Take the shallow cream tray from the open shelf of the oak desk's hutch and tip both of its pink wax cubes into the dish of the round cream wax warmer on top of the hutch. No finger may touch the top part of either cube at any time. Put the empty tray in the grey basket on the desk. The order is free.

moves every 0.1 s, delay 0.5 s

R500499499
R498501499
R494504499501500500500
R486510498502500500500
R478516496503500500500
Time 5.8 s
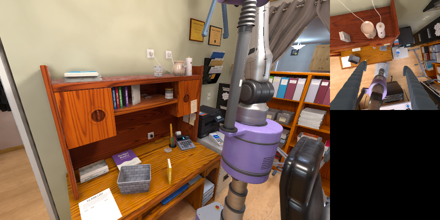C518 R604444572499600500594501535190e628394482

R471523494504500501500
R465530493505501502500
R464534491506500502500
R464537490506500503500
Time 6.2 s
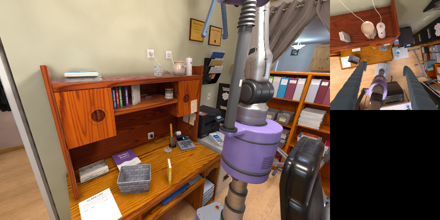C518 R602446572500600500594500535190e628394481

R466539489506499504500
R469540490506499504500
R471541491506498504500
R472543491506498504460
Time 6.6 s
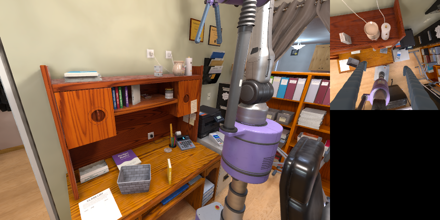C518 R588458570500600506594498534190e628393472

R475545493506497505460
R476546494506496505460
R477546495506496505460
R477546497506495505460
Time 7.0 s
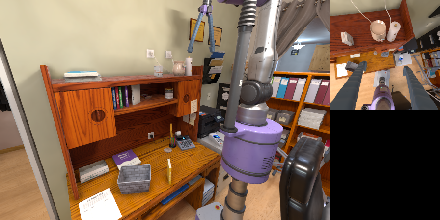C518 R574476566499599514594496535190e631392461

R476547499506494506478
R476547500506493506500
R475546500506492506500
R474545500506491506500
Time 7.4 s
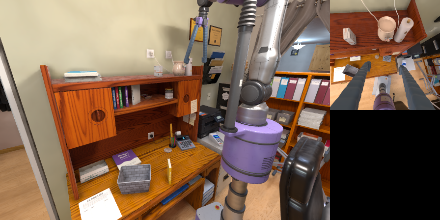C518 R563496563495597523592496538143e636392454

R472544500506491507500
R469543500506490507500
R466540500506490508500
R463538501506490508500
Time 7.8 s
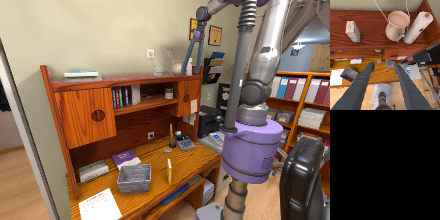C518 R554514562488595530589497545109e638392452

R460535500506491509500
R456531500506491510500
R452527500507492511500
R451523502508494512500
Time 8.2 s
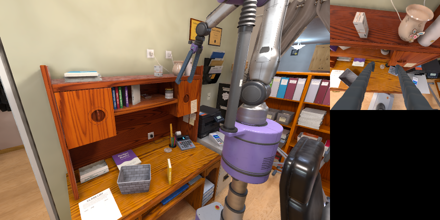C518 R542534562476590536583499556109e636392454

R449519502509496512500
R447516503510498512500
R449510506510501512500
R454506509511503511500
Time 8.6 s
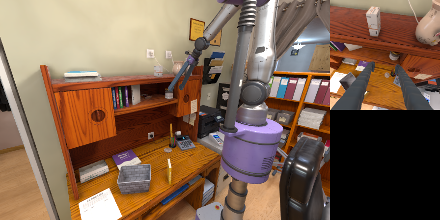C518 R523551563459582541574503567109e627392463

R461503508512505510500
R467502505512508509500
R474499500512509508500
R482497494512509507500
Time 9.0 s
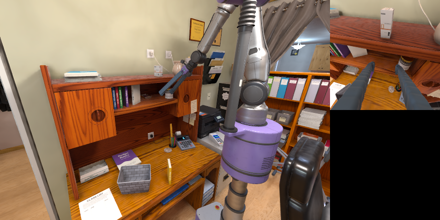C518 R504559565447570548570505571109e609395476

R487495489512509506500
R490494485511509505500
R492494482509508505500
R494496486506506504500
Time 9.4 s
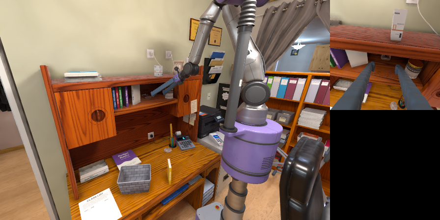C518 R487562568444554562576503565109e583404483

R495498493504504503500
R497499499
hold
hold
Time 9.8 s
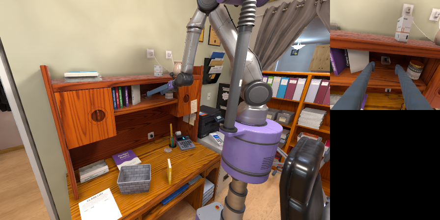C518 R480560563450537579584500554109e559414476

hold
hold
hold
hold
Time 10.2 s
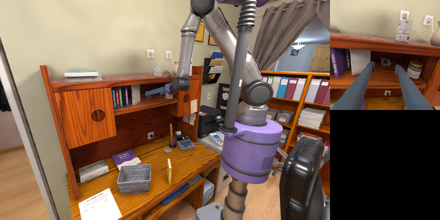C518 R478560560453531583587500549109e549420469

R500498500
hold
R500498500
hold
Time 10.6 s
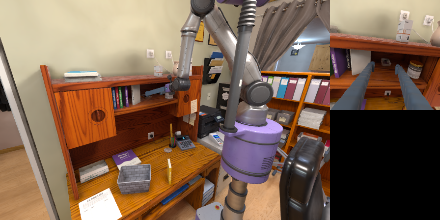C518 R478560560453531583587500549109e549420469

hold
R499500503500500500496
R496501509
R492504517500499500500
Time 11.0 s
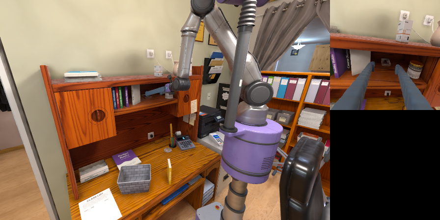C518 R478560560453531583587500549109e550420470

R488507525500497500500
R485509533500497500500
R483510538500496500500
R481511539500496500500
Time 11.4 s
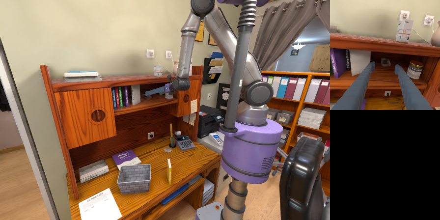C518 R478560561453531583587500549105e550420470

R482511539500496500500
R484509535501496500500
R487507528500496501500
R491504518
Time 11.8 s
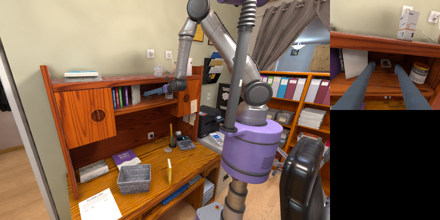C518 R473563571451531581586500551105e547424479

R495502511
R498500504501499500500
hold
hold
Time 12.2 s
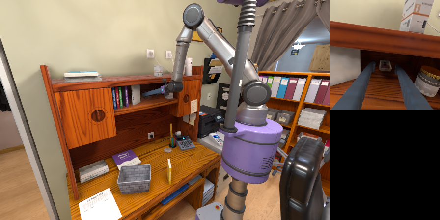C518 R465568588447531579583499556105e545430494

hold
hold
hold
hold
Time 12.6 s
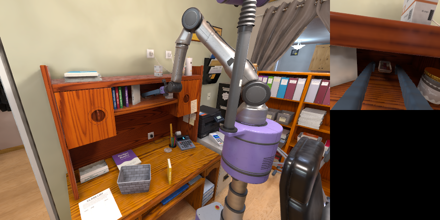C518 R462570594445531578582500558105e545432500

R500498498
hold
hold
hold
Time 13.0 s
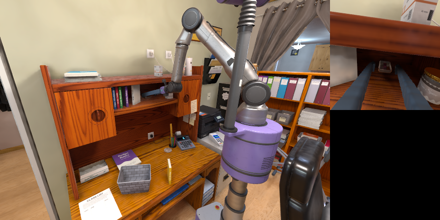C518 R462570594445530578582500558105e545432500

R499500502
R496502507
R492504514499499500500
R489506518499498500500
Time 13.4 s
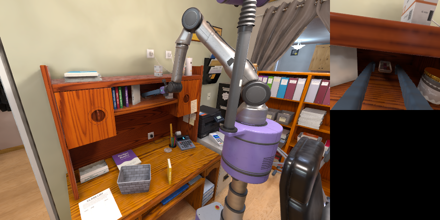C518 R462570594445530578582500558105e545432500

R491506517500498500500
R491504513500498500500
R493502509
R495501508
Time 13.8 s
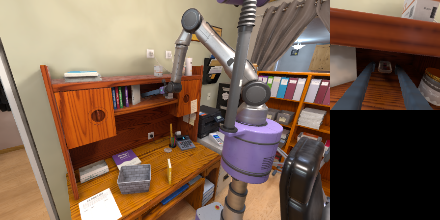C518 R460571596445531578581500558105e544433501

R495502507
R495502505
R497500503
hold
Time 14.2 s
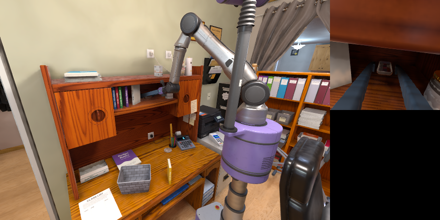C518 R456574603443531576580500560105e544436507

hold
R501498499500500500472
hold
hold
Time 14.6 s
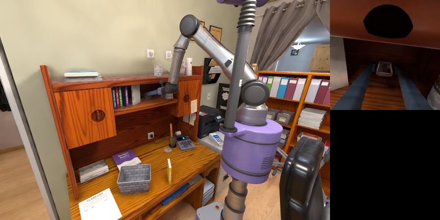C518 R454575606443531576580500560105e543438509

hold
hold
hold
R501493497
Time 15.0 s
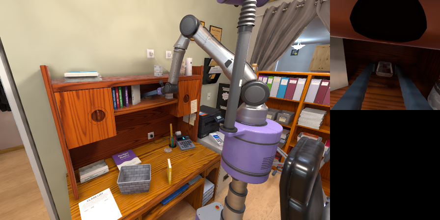C518 R454575606443531576580500560098e543438509

R503488494
R508484489501500500500
R513483482
R520486473
R526490465
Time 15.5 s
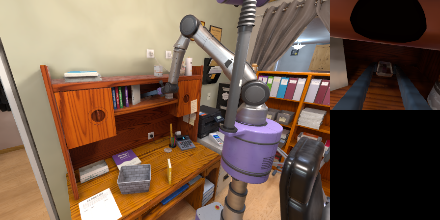C518 R454575606443531576580500560088e543438509

R529490461
R528491461499500500500
R521493464495496499500
R515494467491492499500
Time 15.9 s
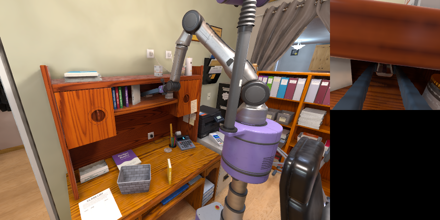C518 R458569601442531576580500561088e546433506

R512492469488489498500
R513490469487487496500
R519488469488488494500
R526485470489489494500
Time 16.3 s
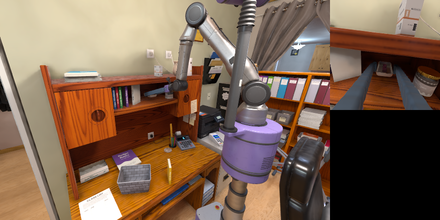C518 R469566584442532575579501561088e550427497

R532483473491491493500
R538482478494493492500
R544481482496496491500
R548479486497498491500
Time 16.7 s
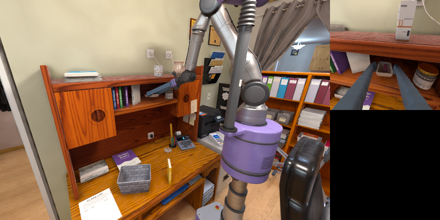C518 R475563571433546558569509572088e569413494

R550476490498500491500
R551475496500503492500
R551473500501504493500
R549470502501506494500
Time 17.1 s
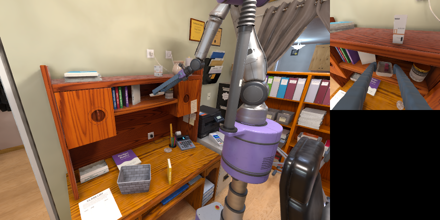C518 R487558561431557545561512578088e598399484

R548467505502507494500
R546464506502508496500
R543460506502509498500
R541456507502510500500
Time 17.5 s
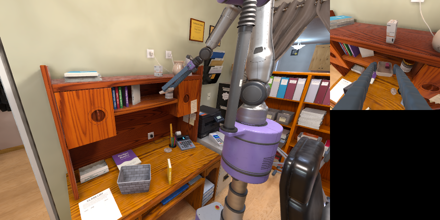C518 R508549556439567542561507579088e622392467

R537452506502511502500
R531448505501511504500
R523444506501510505500
R513443506500508507500
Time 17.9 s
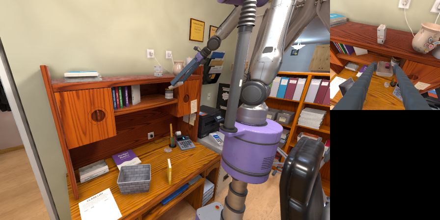C518 R527536557448570548568501573088e642392448

R503444509500507508500
R494446514501505508500
R489448520502502507500
R487452527503500506500
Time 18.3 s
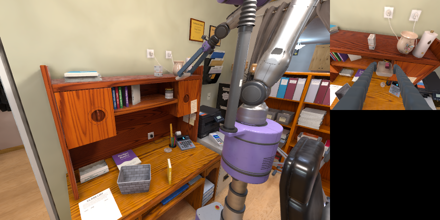C518 R542518558453568556578502562088e660396431

R489456533504500504500
R492461539506500502500
R494465541507500501500
R497471538506501501500
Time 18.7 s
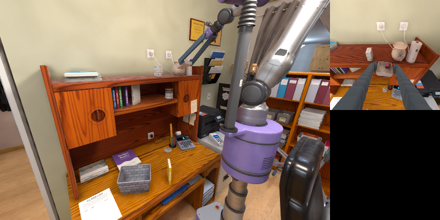C518 R544494561453564560583511554088e667399423

R500478530505501501500
R502486520505501500500
R502491511
R501495504
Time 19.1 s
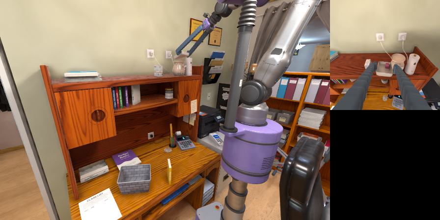C518 R538474577448559562582513556088e659397425

hold
hold
hold
R501499500498500501500
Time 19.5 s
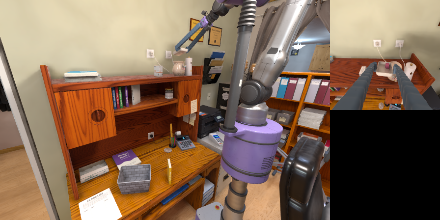C518 R537466589449555566582509556088e652395430

R500500502496500502500
R500501506493501504500
R499502509489503506500
R499502510487503508500
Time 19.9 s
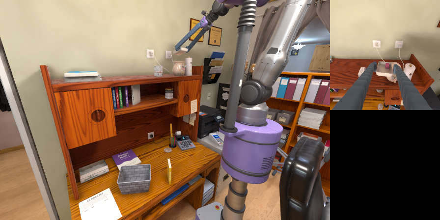C518 R537466589449554567583509556088e652395430

R499502512485503508500
R499502512485504509500
R499502512485504509500
R499501511485504508500
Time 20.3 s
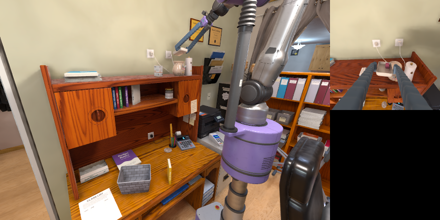C518 R537466591447558562582518554088e649394432

R499499511484505508500
R499498512484506507500
R500497511484506506500
R501495509484506506500
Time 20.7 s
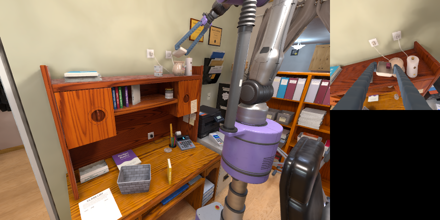C518 R536468596442564550581540543088e641392442

R501494510484506506500
R501495510484506506500
R501496510484506505500
R501496510485507505500
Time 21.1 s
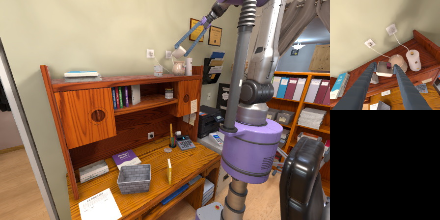C518 R536468601438569537578557525088e635391456

R500496509486507504500
R500497507487507504500
R501497508487508503500
R501497508487508503500
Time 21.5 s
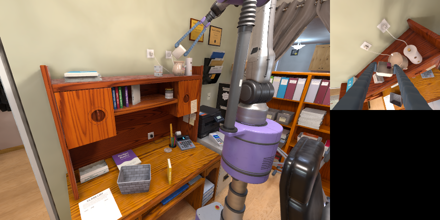C518 R536466605435572525575566502088e631392471

R500498508487508502500
R500499508488508503500
R501499508488508503500
R503499507488507504500
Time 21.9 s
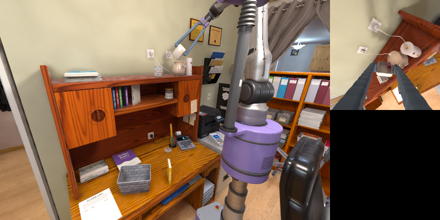C518 R536465610434573516570568480088e628395485

R503500508488507504500
R502501508488507504500
R504501507488506504500
R505501507489506505500
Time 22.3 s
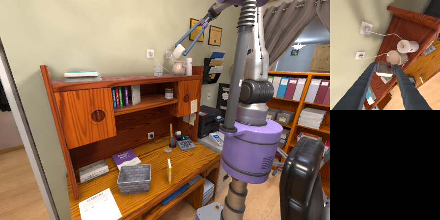C518 R536465614433574509565564458088e627397496

R505503507488506506500
R505503507487506507500
R506504508486505508500
R508503508486504509500
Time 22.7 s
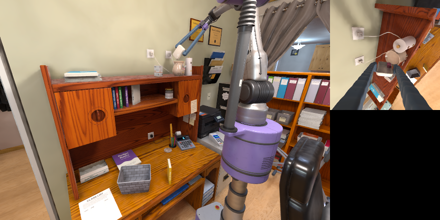C518 R537466618430572503557557441088e627401506

R508503507488503508500
R505502504492503506500
R502500501495502503500
R502499499498501501500
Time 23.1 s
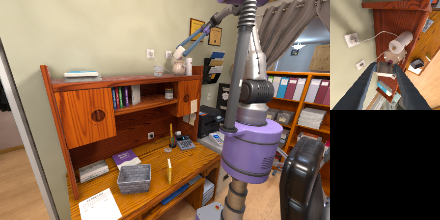C518 R539468621424565496546549426088e629405516

hold
hold
R500497498
hold
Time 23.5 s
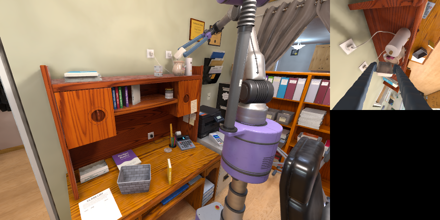C518 R542470624417555490537541417088e632410525

hold
R502493497
R503488494499499501500
R506483487498497503500
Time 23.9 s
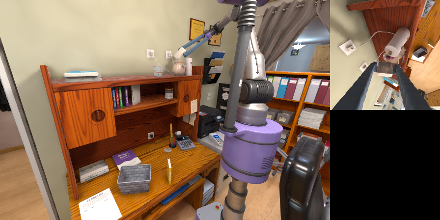C518 R542470625417555490537540416088e633410526

R506483481496494505500
R501490475495490508500
R493498470494486509500
R484504466494483509500
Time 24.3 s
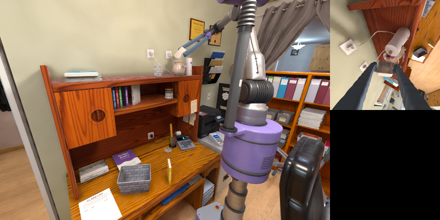C518 R542468624417555490537540416088e633410526

R478507463495482508500
R472509459496482506500
R468510456497483504500
R466510456497484502500
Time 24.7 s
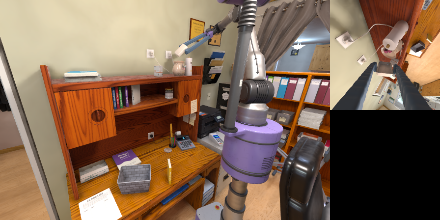C518 R543463615415547478542539418088e634411528

R467512457498485501500
R468513458499486500500
R468514458499487498500
R468514458500488497500
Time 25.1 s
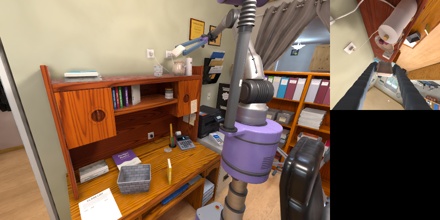C518 R533467599419537454558539429088e629418539

R469515458501489496500
R471517457501489495500
R472518457501490494500
R472519458502490494500
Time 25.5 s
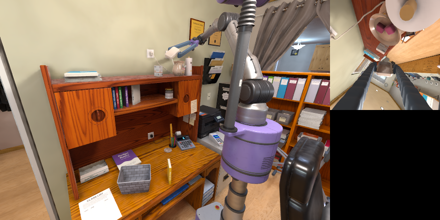C518 R518473581432535436573538443088e616422543

R473520458502490494500
R475521458503491493500
R476522458504492493500
R477523458505492493500
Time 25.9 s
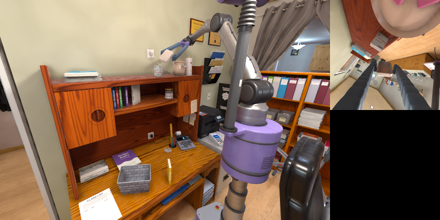C518 R506480565445540427583533455088e603424541

R478524458505492492500
R478526459506492492500
R479528460507493492500
R481529460508493492500
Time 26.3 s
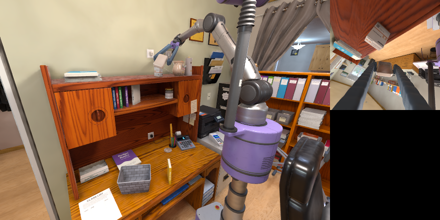C518 R494490547461547421592525470088e588426537

R482530460509494492500
R482532462510494492500
R482534463511494493500
R483535465512495493500
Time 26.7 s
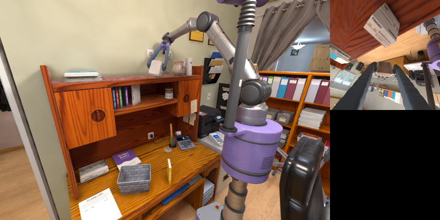C518 R483503527481559421598514486088e575427529

R483536466513496493500
R483538468514496494500
R482540471515496495500
R482541474516496496500
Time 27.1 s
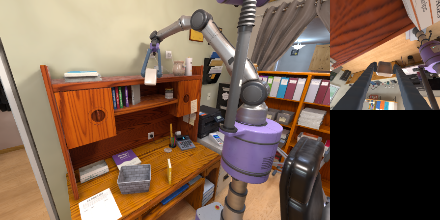C518 R475518510498571429600501498088e562428518

R482542476517496497500
R480543478518497498500
R478543481518497500500
R476543484518497501500
